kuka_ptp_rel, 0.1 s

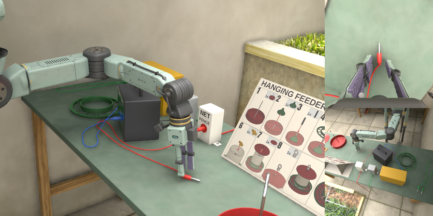R joints 7 94 90 90 -91 -82 -22, 578 -477 819, 4 -15 -99, -97 -26 0, 35. Torso joints 617. Base. Camera -262 -1076 1465, 70 58 -40, 65 -75 5

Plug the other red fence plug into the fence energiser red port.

PTP_REL {A1 -0.14, A2 -0.41, A3 0.26, A4 0.18, A5 0.41, A6 0.28, A7 -0.05}
